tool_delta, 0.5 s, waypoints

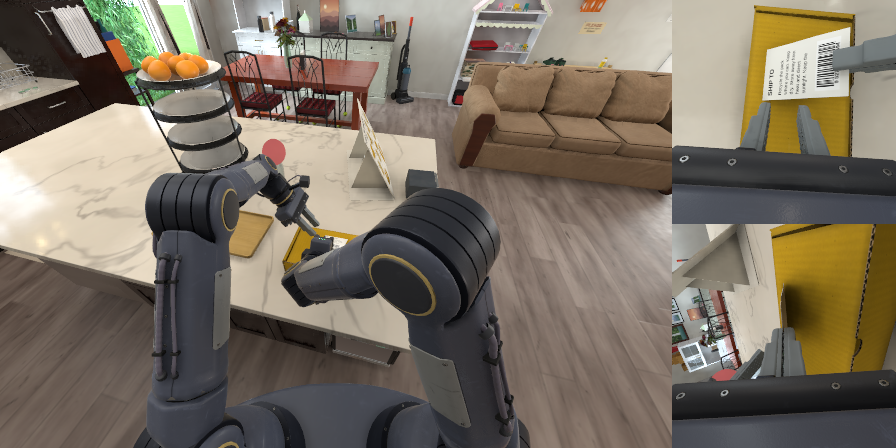R -19 544 435, 19 53 83, -12 85 -52, 0. L -68 542 509, 56 82 -11, -23 3 -97, 28. Base. Head 0 46. Camera 682, 0 72 70, 100 0 0

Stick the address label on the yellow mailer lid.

R501535508500499500501 L534502560500500500500 B500500500 E496501
